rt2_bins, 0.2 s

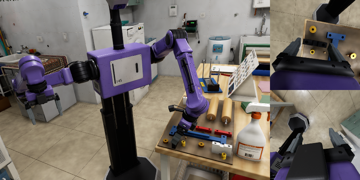R 259 -460 270, 0 0 -100, 0 -100 0, 94. L 477 56 63, -35 -21 -91, -52 85 0, 94. Base. Camera 1032 -463 661, -80 44 -42, 52 85 -9

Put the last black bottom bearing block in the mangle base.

0 128 128 128 128 128 128 0 128 128 124 128 128 128 1 128 128 128
